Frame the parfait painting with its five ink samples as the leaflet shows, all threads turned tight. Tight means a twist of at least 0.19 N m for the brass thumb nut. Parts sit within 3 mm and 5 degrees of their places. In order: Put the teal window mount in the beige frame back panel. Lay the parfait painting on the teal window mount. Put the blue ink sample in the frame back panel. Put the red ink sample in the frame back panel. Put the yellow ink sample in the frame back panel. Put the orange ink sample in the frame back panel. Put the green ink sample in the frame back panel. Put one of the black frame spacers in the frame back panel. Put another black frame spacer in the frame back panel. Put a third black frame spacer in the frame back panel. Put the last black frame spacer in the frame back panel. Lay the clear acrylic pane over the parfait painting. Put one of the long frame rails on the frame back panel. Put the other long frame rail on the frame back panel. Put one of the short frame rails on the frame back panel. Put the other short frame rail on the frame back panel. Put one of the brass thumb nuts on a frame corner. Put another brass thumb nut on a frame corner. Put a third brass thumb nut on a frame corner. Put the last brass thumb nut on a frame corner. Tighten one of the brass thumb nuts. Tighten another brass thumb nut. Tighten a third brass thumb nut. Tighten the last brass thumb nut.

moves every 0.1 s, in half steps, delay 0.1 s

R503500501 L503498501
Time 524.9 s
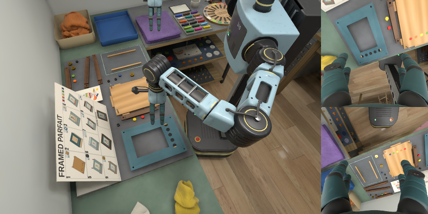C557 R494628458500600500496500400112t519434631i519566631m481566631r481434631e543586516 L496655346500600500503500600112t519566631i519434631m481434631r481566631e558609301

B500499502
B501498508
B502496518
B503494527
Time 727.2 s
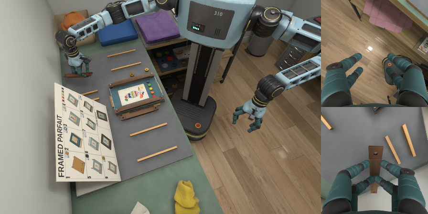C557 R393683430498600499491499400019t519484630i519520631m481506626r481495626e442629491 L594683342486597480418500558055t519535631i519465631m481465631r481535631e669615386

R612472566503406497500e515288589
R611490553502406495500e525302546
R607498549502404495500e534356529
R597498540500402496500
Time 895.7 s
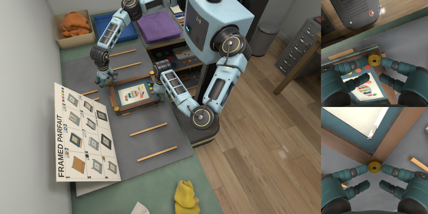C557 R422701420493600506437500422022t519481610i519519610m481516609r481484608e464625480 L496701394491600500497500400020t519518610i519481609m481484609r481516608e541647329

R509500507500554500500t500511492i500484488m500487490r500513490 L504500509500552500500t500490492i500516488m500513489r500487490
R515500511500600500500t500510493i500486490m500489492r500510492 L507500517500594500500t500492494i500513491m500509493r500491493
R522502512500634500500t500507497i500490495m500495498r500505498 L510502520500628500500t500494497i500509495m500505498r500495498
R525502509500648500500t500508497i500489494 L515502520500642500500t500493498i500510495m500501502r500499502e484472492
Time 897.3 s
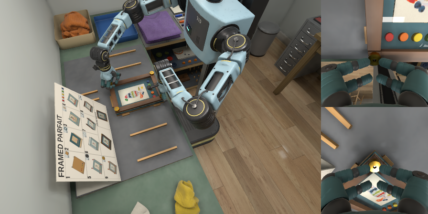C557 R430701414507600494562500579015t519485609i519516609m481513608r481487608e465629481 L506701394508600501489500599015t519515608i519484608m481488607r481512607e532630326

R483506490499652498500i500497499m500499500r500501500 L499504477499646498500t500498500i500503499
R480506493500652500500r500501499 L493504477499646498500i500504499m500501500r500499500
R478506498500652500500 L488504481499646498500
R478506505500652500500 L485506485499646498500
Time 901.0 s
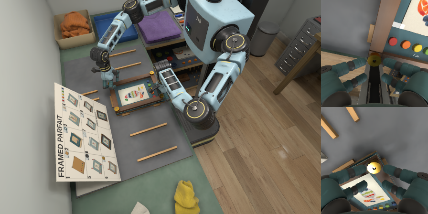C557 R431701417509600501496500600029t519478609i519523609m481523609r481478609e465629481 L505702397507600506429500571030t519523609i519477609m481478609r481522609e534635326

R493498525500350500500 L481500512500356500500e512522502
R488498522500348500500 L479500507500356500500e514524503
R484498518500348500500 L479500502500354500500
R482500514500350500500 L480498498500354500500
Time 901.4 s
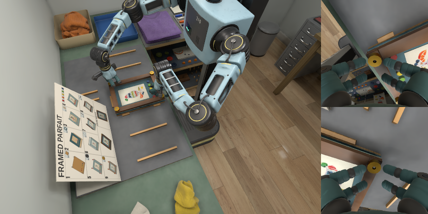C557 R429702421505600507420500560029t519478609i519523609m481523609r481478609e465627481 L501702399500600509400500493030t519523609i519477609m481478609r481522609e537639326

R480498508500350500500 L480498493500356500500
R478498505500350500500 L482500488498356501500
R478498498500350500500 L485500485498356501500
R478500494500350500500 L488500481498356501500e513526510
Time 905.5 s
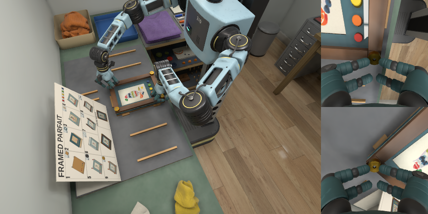C557 R423701413495600493579500439015t519485609i519516608m481512608r481488608e465630480 L502701389502600491598500518015t519515608i519484608m481489607r481511607e528622326

R490506522498652501500 L476506506498646501500
R495506524500652500500 L479506511498646501500e479470513
R499506524500644500500r500499500 L482506514498638501500m500501500r500499500
R501506519501602502500m500501500 L488506512498598501500t500497499i500504499
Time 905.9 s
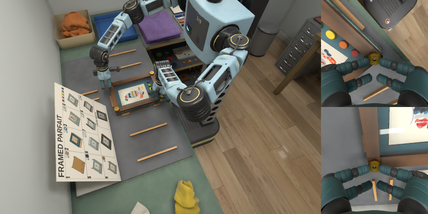C557 R421701417492600500504500400015t519485609i519516608m481512608r481488608e465630481 L498701390494600493578500438015t519515608i519484608m481488607r481512607e525617327

R502506510501556502500 L495506509498552501500r500499499
hold
R503506501
Rm500499500
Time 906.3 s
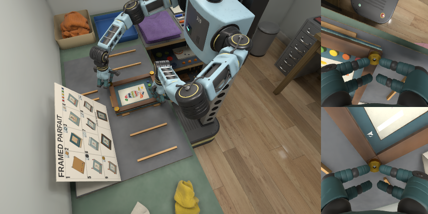C557 R421701418492600502479500402015t519485609i519516608m481513608r481487608e466630480 L497701390493600494562500422015t519515608i519484608m481489607r481511607e525616328

Rr500501500
Lt500498500i500502500r500501501
Rt500501500i500499500m500501500r500501500 Lt500499500i500501500r500500501
R503506501500498500500t500499500i500501500m500502500r500498500 L503506501498498501500t500501500i500499500m500499500r500501500
R502506499500494500500t500496500i500504500m500504500r500496500 L503506501498494501500t500503500i500497500m500496500r500503500
R501506497500482500500t500494500i500506500m500506500r500494500 L504504498500482500500t500506500i500494500m500494500r500505499
R503504492499444503500t500492501i500509501m500508501r500492501 L509504496500444500500t500509501i500491501m500490501r500510501
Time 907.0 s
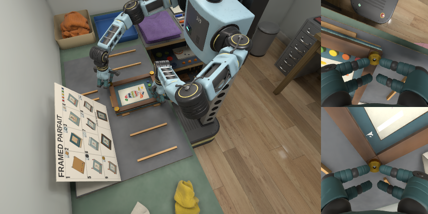C557 R421701418492600502481500402017t519484608i519517608m481514608r481486608e466631480 L497701390493600494564500423016t519516607i519484607m481487607r481512607e524616328

R503502486499402503500t500492501m500507501r500493501 L516502491500404500500t500509502i500491502
R507498480499372503500t500496501i500502501 L520500492498374501500t500503501i500497501m500494501r500507502
R509498481500360500500t500500501r500497501 L524500494498364501500t500499501i500500501m500497501
R516498480500358500500t500502500 L525500498498362501500
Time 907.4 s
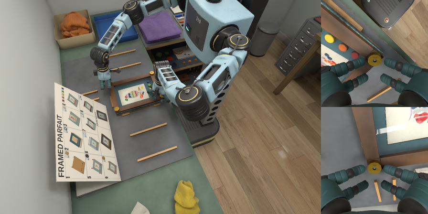C557 R422702415492600497536500407032t519476609i519524609m481521609r481479609e465630481 L499702389497600491594499467032t519524609i519476609m481479608r481521608e526620327

R517498484500358500500 L524500501500362500500
R521498487500358500500 L524500505500362500500
R523500493500358500500 L522500510500362500500
R525500498500358500500 L520500516498362501500e510524498
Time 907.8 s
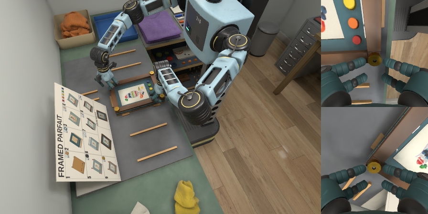C557 R425702412497600492593500465029t519477609i519523609m481522609r481478609e465630481 L503702389505600492588499547029t519523609i519477609m481478609r481522609e529625326

R525500503500358500500 L517500519498360501500e510522498
R525498509500358500500 L514500522500360500500
R522498512500358500500 L507500523500360500500
R520500518500358500500 L503500523500362500500
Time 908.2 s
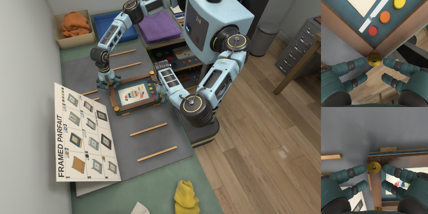C557 R429702412504600492589500546029t519477609i519523609m481522609r481478609e465630481 L506702392509600498526500597029t519523609i519477609m481478609r481522609e531630326

R517500519500358500500 L498500522500362500500
R513500521499356498500 L494500522500362500500
R509498522499356498500 L491500521500362500500
R504498524500358500500 L486500519500362500500
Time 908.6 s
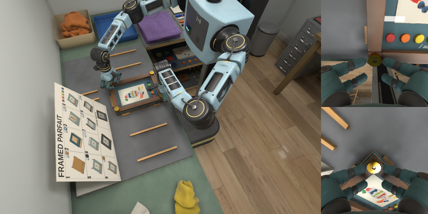C557 R431702416509600498525500597029t519477609i519523609m481522609r481478609e465629481 L505702396508599506447500585029t519523609i519477609m481478609r481522609e534634326

R497498525500358500500 L485500515500362500500e512520502
R493498525500358500500 L480500510500360500500
R491500521500366500500 L479498507500360500500
R493500514500404500500 L478498500500360500500
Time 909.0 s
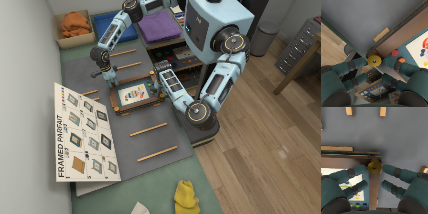C557 R430702420507600505444500583029t519477609i519523609m481522609r481478609e465628481 L502702399502599510402500519029t519523609i519477609m481478609r481522609e536638326

L481500497500362500500
R499498503500484500500 L482500492500362500500
L485500489498370501500
L488500492498406501500
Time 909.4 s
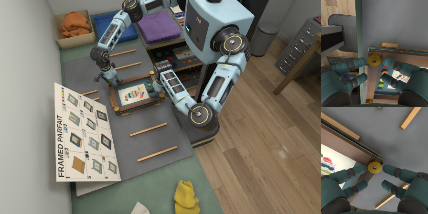C557 R429702421506600507421500561029t519477609i519523609m481522609r481478609e465627481 L498702398494599508419500441029t519523609i519477609m481478609r481522609e539643327

hold
L500500500500484500500
hold
hold
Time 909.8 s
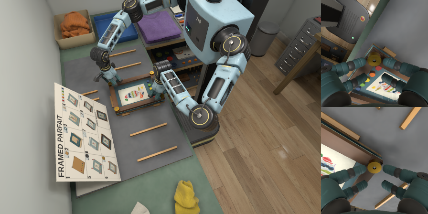C557 R429702421506600507421500561029t519477609i519523609m481522609r481478609e465627481 L497702397492600505441500419029t519523609i519477609m481478609r481522609e540645328

R503498501t500505500i500495500m500495500r500505500 L503498501500502500500t500495500i500505500m500505500r500495500
R503496501
R503496501500502500500t500505500i500495500r500505500 L501498502500502500500t500495500i500505500m500505500
Rt500505500i500500499m500495500r500505500 L501500502500502500500t500499500i500505500m500505500r500495500
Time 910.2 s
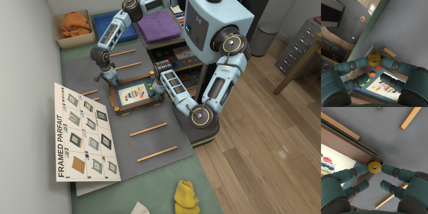C557 R429702421506600507421500562021t519482609i519519609m481518609r481482609e465627481 L497702397492600506441500420022t519519610i519481609m481482609r481518609e540645328

Rt500499500i500501500m500495501r500505500 L501500502500504500500i500500499m500505500r500495500
R501498502500502500500t500499500r500505500 Li500500499m500505500
R501500502m500495501r500505500 L501500502t500500499m500505500r500495500
R501500502500504500500m500495500r500505500 L501500502500502500500m500505500r500495500
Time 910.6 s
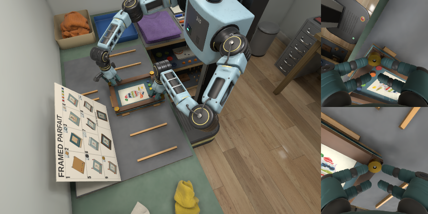C557 R429701421506600507422500562023t519481609i519520609m481514609r481487609e465627481 L497702397492600506439500421022t519519610i519481609m481487609r481514609e539644328

Rm500495500r500505500 Lm500505500
Rm500494500r500505500 L503498501500504500500m500505500r500495500
R503498501500502500500m500495500r500505500 Lm500505500r500495500
R503498501500504500500t500503499i500496498m500497498r500502498 Lm500504500
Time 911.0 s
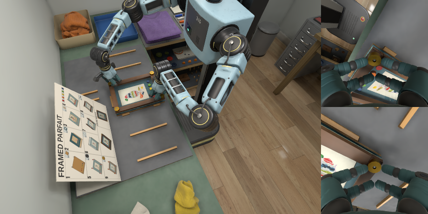C557 R430701421506600507423500564023t519481609i519520609m481507610r481493609e465627481 L497702397492600506438500422022t519519609i519481609m481493609r481508609e539644328

Rt500507495i500489493m500492492r500508493 L503500501500502500500t500498499i500504498m500502498r500498498
R502500499500510500500t500511492i500483488m500487487r500513487 L503500503500510500500t500493496i500511494m500508493r500492493
R507500495498548501500t500509494i500487492m500489490r500511490 L509500507500552500500t500489492i500516488m500514486r500487487e490484498
R511502489500594500500t500507496m500490492r500510492 L515500511500598500500t500492495i500511493m500510491r500490491e485476495
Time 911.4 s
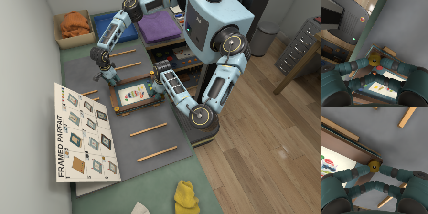C557 R430701420506600507428500570015t519485607i519516607m481505607r481495607e465627481 L497701397493600507432500427015t519516607i519485607m481495607r481506607e539644327

R512502482500630500500m500489492r500510492 L520502511500634500500t500494498i500508496m500509494r500491494e482470494
R509502479500642500500t500508496i500488493r500511492 L523502508500646500500i500509496m500509494r500491494e482472494
R503502477500646500500t500508495i500488492m500488491r500511491 L525502503500650500500t500493497i500509495m500510493r500490493e484472494
R499502477500646500500t500509495i500487492m500488490r500512491 L525502498500650500500t500493496i500511494m500511491r500489492e483472496
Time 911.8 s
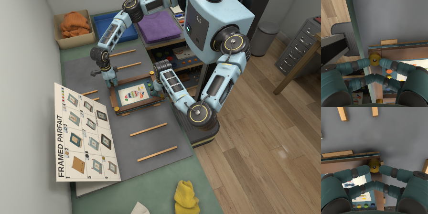C557 R431701417509600500499500600015t519485607i519516607m481505607r481495607e465629481 L501701399500600509400500499015t519516607i519485607m481495608r481506607e536639326

R493504479499646498500t500509494i500486490m500487489r500513489 L526504494502650499500
R490504480499646498500 L523504488502650499500t500492495i500512492m500512490r500488490
R485504485498646501500t500510493i500485489m500486488r500514488 L519504483502650499500
R484504487500638500500 L516504480500652500500t500491495i500513492m500513489r500487490
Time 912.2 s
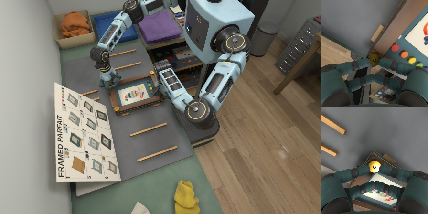C557 R430701413506600493575500566015t519485607i519516607m481505607r481495607e465630480 L505701397507600506436500577015t519516607i519485607m481495608r481505608e534634326

R489504494500598500500 L510504478500652500500
R495504498 L505504476499652498500t500490494i500514491m500514488r500486489
L499504477499650498500i500515490r500486488
L495504478499642498500t500490493i500516489m500515487r500485487e482470503
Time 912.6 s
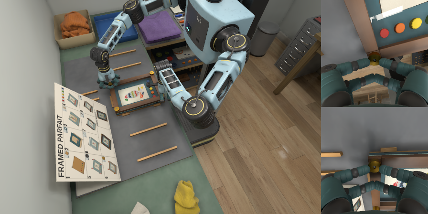C557 R428701412503600492596500529015t519485607i519516607m481505607r481495607e465630480 L506701393509600498519500598015t519515607i519484607m481495608r481505608e531630326

L496504486501602497500
L498504494
L500504500499518498500
hold
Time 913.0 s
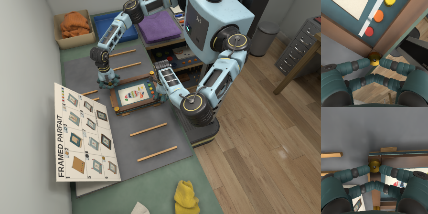C557 R428701412503600492596500529015t519485607i519516607m481505607r481495607e465630480 L505701391508600495559500581015t519516607i519485607m481495608r481505608e530627326

L503504501
R501504502500506500500 L503504501500504500500
R498504501500528500500 L499504498500526500500
R494504500500552500500 L496504495500552500500
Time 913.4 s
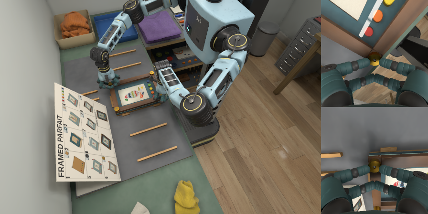C557 R427701412502600492597500525015t519485607i519516607m481505607r481495607e465630480 L505701391507600494562500578015t519515607i519485607m481495608r481505608e529626326

R492504501498564501500 L493504494499564498500
R492504501498560501500 L494504496499560498500
R496504502498540501500 L497504497499540498500
hold
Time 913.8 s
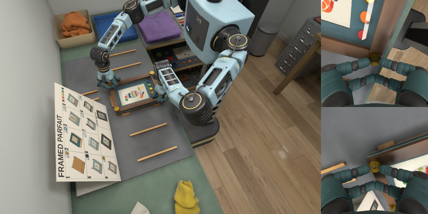C557 R426701412499600491600500492015t519485607i519516607m481505607r481495607e465630481 L504701390505600492585500553015t519516607i519485607m481495608r481505608e529625326

hold
hold
hold
R499504503500526500500 L497504499500528500500
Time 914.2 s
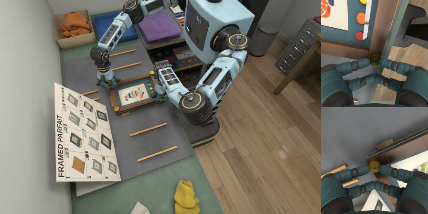C557 R426701412499600491599500489015t519485607i519516607m481505607r481495607e465630481 L504701389505600492586500551015t519516607i519485607m481495608r481505608e529624326

R494504502500552500500 L495504498500552500500
R492504506500566500500 L492504497500566500500
R493504505500560500500 L493504499497560499500
R497504503500540500500 L496504500497540499500
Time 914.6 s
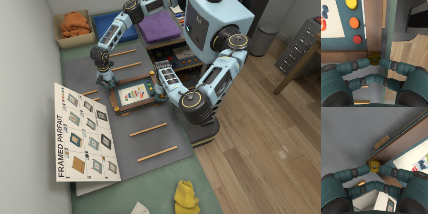C557 R424701412496600492591500459015t519485607i519516607m481505607r481495607e465630481 L502701389502600491598500522015t519515607i519484607m481495608r481505608e528623326

hold
hold
R503504501
hold
R503504501500506500500 L501506502500508500500
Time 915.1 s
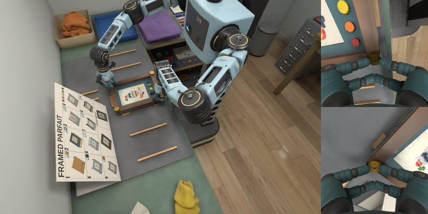C557 R424701412495600492587500451015t519485607i519516607m481505607r481495607e466630480 L502701389501600491599500514015t519516607i519484607m481495608r481505608e527622327

R500504504500528500500 L496506502500530500500
R496504506500552500500 L492506501500554500500
R495504509500564500500 L490506502497566499500
R495504509500560500500 L492506501497560499500
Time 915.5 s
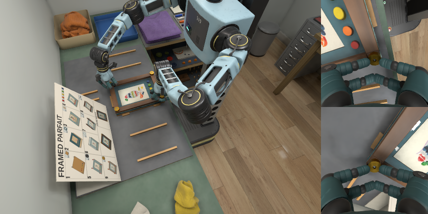C557 R423701413494600494574500433015t519485607i519516607m481505607r481495607e466630480 L501701389499600491600500491015t519515607i519485607m481495608r481505608e527621327

R498504505500540500500 L496506502498540501500
L498506501
hold
hold
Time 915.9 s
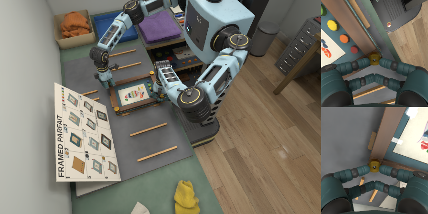C557 R422701414493600495561500421015t519485607i519516607m481505607r481495607e466630480 L500701389497600491597500475015t519515607i519485607m481495608r481505608e527620327

L501506502497504499500
hold
hold
R500504504498528501500 L503506501500502500500
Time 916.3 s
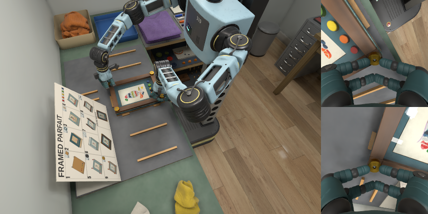C557 R422701414493600495561500421015t519485607i519516607m481505607r481495607e466630480 L500701389498600491597500474015t519516607i519485607m481495608r481505608e526620327

R498504510498554501500
R498504512500566500500
R498504512501560502500
R500504506501540502500t500510494i500484488
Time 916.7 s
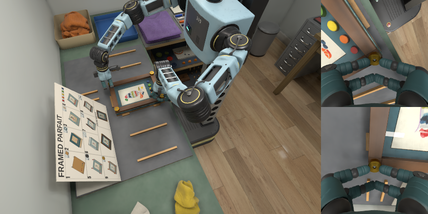C557 R421701415492600496538500408015t519485607i519516607m481505607r481495607e466631481 L500701389498600492597500474015t519516607i519485607m481495608r481505608e527620327

hold
R503504501500508500500
R503504501
hold
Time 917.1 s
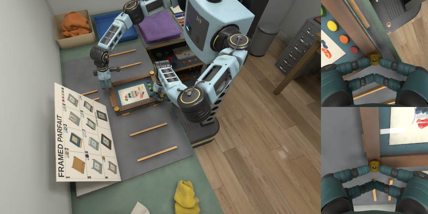C557 R421701416491600498526500404015t519485607i519516607m481505607r481495607e466631481 L500701389498600492597500474015t519516607i519485607m481495608r481505608e527620327

R503504501500506500500
R502504506500530500500
R502504510500554500500
R503504512500566500500
R503504512501560502500
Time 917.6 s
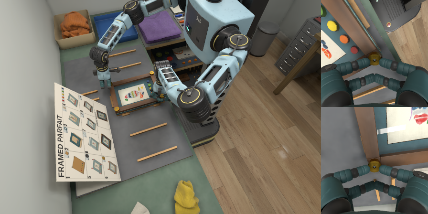C557 R421701416491600499509500400015t519485607i519516607m481505607r481495607e466631480 L500701389498600492597500474015t519516607i519485607m481495608r481505608e527620327

R503504507501540502500
hold
R503504501500508500500
R503504501
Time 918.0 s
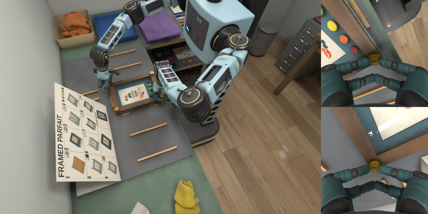C557 R421701418491600502487500401014t519485607i519515607m481505607r481495607e466631480 L500701389498600492597500474015t519516607i519485607m481495608r481505608e527620327

hold
Rt500508496i500488491m500489491r500511492 Lt500492495i500512492m500512490r500489490
Rt500503498i500496497m500496497r500504497 Lt500497499i500504498m500504497r500496497
Rt500499500i500501500m500501500r500499500 Lt500501500i500499500m500499500r500501500
Rt500497500i500503500m500503500r500497500 Lt500503500i500497500m500497500r500503500
Rt500494500i500506500m500505499r500495499 Lt500506500i500495500m500495499r500505499
Rt500484507i500517508m500518503r500482503 Lt500517508i500484508m500480503r500518503
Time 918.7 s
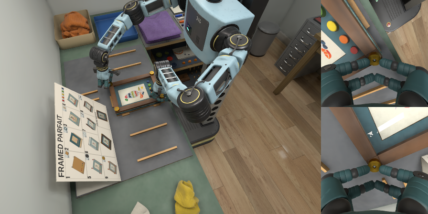C557 R421701418492600502486500401016t519484607i519517607m481507608r481493608e466631480 L500701389498600491596500473017t519517607i519484606m481493609r481508608e527620327

Rt500482509i500512507m500519504r500481504 L501502502i500481510r500519503
Rt500492504i500506503 Lt500506503i500483509m500484503r500516503
Rt500501500 Lt500499499i500497501
Rt500503497i500499499 Li500502498r500504501
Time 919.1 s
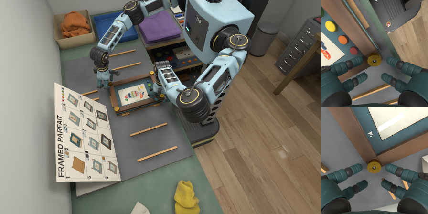C557 R421702417491600502486500401042t519470614i519528612m481525612r481475611e466631480 L500702389498600491596500473044t519529613i519468615m481475611r481525611e526620327

Rm500502500 Li500504496
R503496501r500499500 L502496499
R503494501 L502494499
hold
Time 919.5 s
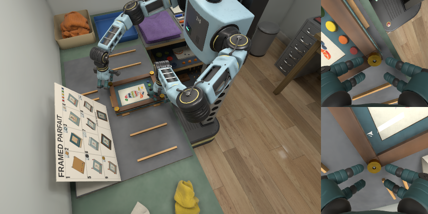C557 R421701417491600502486500401038t519473612i519527612m481527612r481473611e466631481 L500701389498600491596500473039t519528612i519473612m481473612r481527612e526620327

hold
L501498502
R501498502
hold
hold
L503500501
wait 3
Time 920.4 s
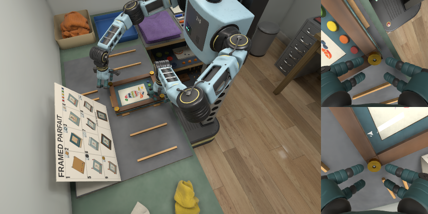C557 R421701417491600502486500401038t519473612i519527612m481527612r481473611e466631481 L500701389498600491596500473039t519528612i519473612m481473612r481527612e526620327

R503486501t500488511i500513513m500513513r500486513 L503486501t500511511i500486514m500486514r500514514
R503470503t500487517i500512517m500512517r500487517 L503470501t500513517i500487517m500487517r500513517
R503446503500498500500e492472512 L502450499500498500500
R506426508500492500500i500508508m500508508r500493508e489464520 L502434495500492500500i500493508m500493508r500507508
R510402524499470498500t500497503e485452541 L502410480502474499500t500503502m500496503r500504503
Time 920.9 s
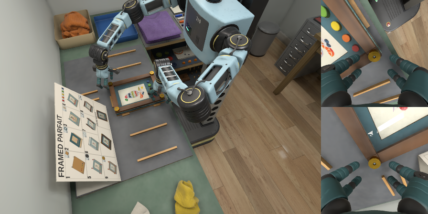C557 R421695418491600501486500401063t519460627i519539627m481539627r481460627e464627483 L500696389498600491597500474064t519540628i519460627m481460627r481540627e528617326

R515388541500446496500 L503396460506454498500t500502501
R521400561501422493500 L503404438508432499500
R527426569502408490500 L505426422511416500500e596470449
R527456575504400490500 L505452413512406502500e601482456
